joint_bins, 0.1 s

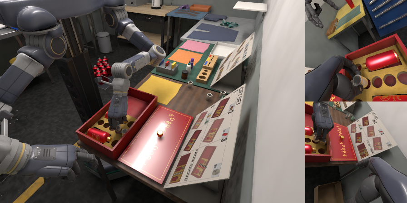R joints 82 69 -56 73 93 -98 -62, 425 -480 202, 0 0 -100, 65 76 1, 96, tips 15 -12 123, 23 106 124, 6 106 125, -10 40 66, -21 39 60. L joints -7 58 -77 87 45 -64 19, 353 -211 83, -1 1 -100, -34 94 1, 21, tips 15 -29 124, 24 -66 125, 6 -66 125, -10 -43 56, -22 -42 51. Torso joints 579. Base. Camera 715 -550 631, -35 66 -66, 88 47 0

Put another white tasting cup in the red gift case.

128 128 128 128 128 128 128 255 128 128 128 128 128 128 128 128 128 128 128 128 128 128 128 127 128 128 127 128 128 128 17 128 128 128 128 128 128 128 128 128 128 128 128 128 128 128 128 128 128 128
